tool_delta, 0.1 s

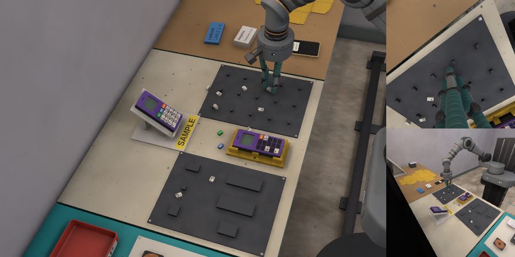R 168 1028 1034, -1 100 1, 97 1 -23, 19. Camera 1830, -5 76 65, 100 7 0

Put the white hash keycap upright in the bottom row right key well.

R475506490500500515497
